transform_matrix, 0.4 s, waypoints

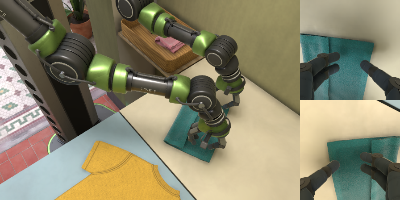R 625 -5 57, -11 -2 -99, -99 -12 11, 36, tips 0 -27 145, 12 26 147, -12 26 146. L 603 175 57, -11 -1 -99, 99 12 -11, 36, tips 0 27 146, 12 -26 147, -12 -26 146. Base. Camera 683 -412 776, -33 51 -79, 84 54 0
right matrix: 0.121 -0.987 -0.109 0.625 -0.993 -0.120 -0.015 -0.005 0.002 0.110 -0.994 0.057; gripper: 0.036; thumb: 0.000 -0.027 0.145; index: 0.012 0.026 0.147; middle: -0.012 0.026 0.146
left matrix: -0.120 0.987 -0.110 0.603 0.993 0.120 -0.014 0.175 -0.001 -0.111 -0.994 0.057; gripper: 0.036; thumb: 0.000 0.027 0.146; index: 0.012 -0.026 0.147; middle: -0.012 -0.026 0.146
base: 0.000 0.000 0.000

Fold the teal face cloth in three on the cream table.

right matrix: 0.121 -0.991 -0.059 0.651 -0.993 -0.121 -0.009 -0.003 0.002 0.059 -0.998 0.055; gripper: 0.040; thumb: 0.000 -0.029 0.145; index: 0.012 0.029 0.147; middle: -0.012 0.029 0.147
left matrix: -0.121 0.991 -0.062 0.629 0.993 0.120 -0.009 0.179 -0.001 -0.063 -0.998 0.055; gripper: 0.041; thumb: 0.000 0.030 0.146; index: 0.012 -0.028 0.147; middle: -0.012 -0.028 0.146
